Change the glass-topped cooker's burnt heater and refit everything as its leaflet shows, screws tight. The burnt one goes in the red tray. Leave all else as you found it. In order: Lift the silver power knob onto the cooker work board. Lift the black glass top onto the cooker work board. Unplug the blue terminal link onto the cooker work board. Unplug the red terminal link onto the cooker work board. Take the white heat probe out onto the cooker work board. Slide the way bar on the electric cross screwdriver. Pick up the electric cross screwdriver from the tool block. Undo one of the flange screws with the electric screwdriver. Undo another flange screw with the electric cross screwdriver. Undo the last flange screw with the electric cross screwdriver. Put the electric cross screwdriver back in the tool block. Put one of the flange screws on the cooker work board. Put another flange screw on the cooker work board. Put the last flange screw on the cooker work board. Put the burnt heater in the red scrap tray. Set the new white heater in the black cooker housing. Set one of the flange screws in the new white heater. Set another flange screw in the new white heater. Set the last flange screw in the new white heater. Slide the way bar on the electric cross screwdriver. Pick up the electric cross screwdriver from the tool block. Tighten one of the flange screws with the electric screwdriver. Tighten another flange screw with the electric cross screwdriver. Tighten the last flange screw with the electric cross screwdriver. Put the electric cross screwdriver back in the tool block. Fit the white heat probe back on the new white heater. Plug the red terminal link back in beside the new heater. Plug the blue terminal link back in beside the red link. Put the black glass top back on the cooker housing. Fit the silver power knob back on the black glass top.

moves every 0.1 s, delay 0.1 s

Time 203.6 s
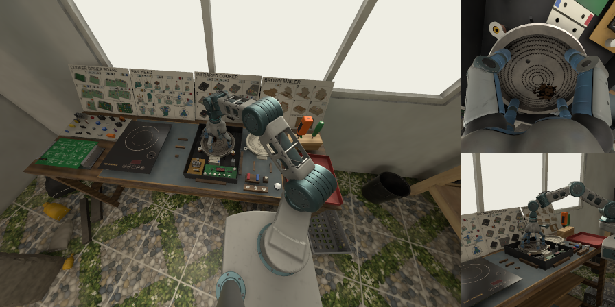C555 R481673393500600500411500546135t500422659i577500660m500576660r423500660e524582341 E503555

Rt500471489i531500488m500535486r468500487
R501498500t500469488i533500487m500537485r466500486
R501494500t500468487i535500486m500539483r465500485
R501489500t500466487i537500485m500540482r463500484
R500484500t500465486i538500484m500542481r461500483
R500477499t500463484i540500482m500544479r459500481
R503467498t500462483i542500481m500546478r458500481
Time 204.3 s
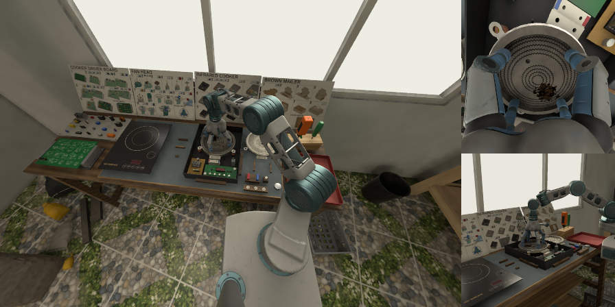C555 R481670393500600500411500546135t500422660i577500660m500576660r423500660e524580341 E503555

R514466491t500461481i543500479m500548476r456500479
R529475482t500459481i545500478m500549475r455500478e529481479
R541487474i546500477m500551474r453500477
R546494471t500459481i548500475m500552472r452500475
R545497471i549500474m500553472r450500474
